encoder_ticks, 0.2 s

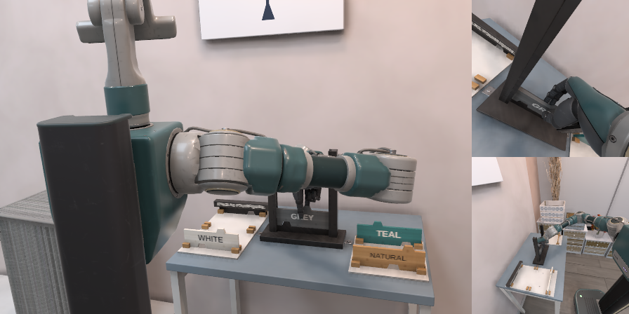R joints 62 65 -73 106 43 -61 60, 578 -274 888, 5 1 -100, 99 -15 5, 17, tips 15 29 125, 23 61 126, 6 61 125, -10 41 57, -22 41 52. Torso joints 683. Base. Camera -635 -345 1371, 95 21 -24, 20 -98 -6
2757,2782,1212,3259,2536,1356,2733,17,15,29,125,23,61,126,6,61,125,-10,41,57,-22,41,52,683,0,0,2048

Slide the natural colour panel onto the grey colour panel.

2766,2786,1218,3265,2548,1345,2727,26,15,27,125,23,67,126,6,67,125,-10,40,61,-21,39,56,683,0,0,2048
